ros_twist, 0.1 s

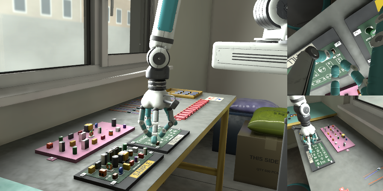R 325 268 44, 0 0 -100, 94 34 0, 24, tips 0 -20 146, 110 -35 132, 12 16 147, -11 16 147, -110 -35 132. Camera -272 999 348, 66 -73 -18, -74 -67 3

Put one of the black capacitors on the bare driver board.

twist: {linear: {x: 0.116, y: 0.173, z: 0.025}, angular: {x: 0.00, y: 0.00, z: 1.22}}
gripper: {position: 0.024}
thumb: {thumb_x: 0.000, thumb_y: 0.000, thumb_z: 0.000}
index: {index_x: -0.005, index_y: 0.001, index_z: 0.009}
middle: {middle_x: 0.000, middle_y: 0.000, middle_z: 0.000}
ring: {ring_x: 0.000, ring_y: 0.000, ring_z: 0.000}
little: {little_x: 0.005, little_y: 0.001, little_z: 0.009}
